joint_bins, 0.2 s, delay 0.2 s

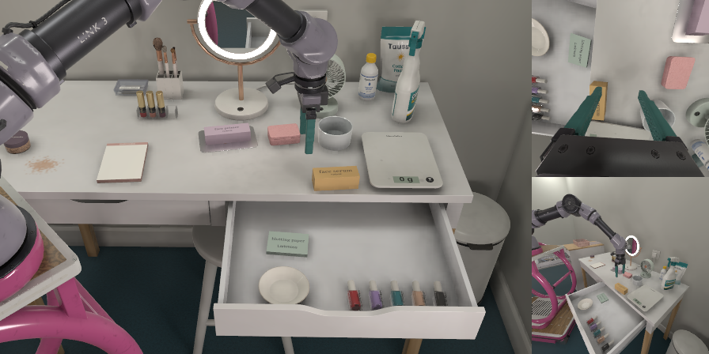R joints -7 67 -11 67 -1 56 16, 944 -76 849, 0 0 -100, 62 79 0, 68. Camera 153 -772 1606, 53 56 -64, 72 -69 -1

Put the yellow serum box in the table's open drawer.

137 134 128 118 127 133 122 216
